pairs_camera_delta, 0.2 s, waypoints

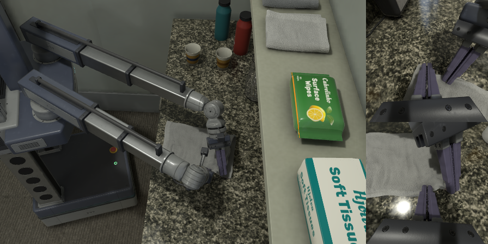R 93 185 1305, 25 5 97, 92 31 -25, 2. L 150 185 1282, 16 97 19, -98 18 -12, 3. Camera 1174, -1 -60 -80

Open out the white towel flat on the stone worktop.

R: position x=+1 y=+0 z=+0 rotation rx=+0.3 ry=+0.0 rz=+0.0 grip=+5 | L: position x=+13 y=+3 z=+2 rotation rx=+0.8 ry=-5.3 rz=-6.2 grip=+1
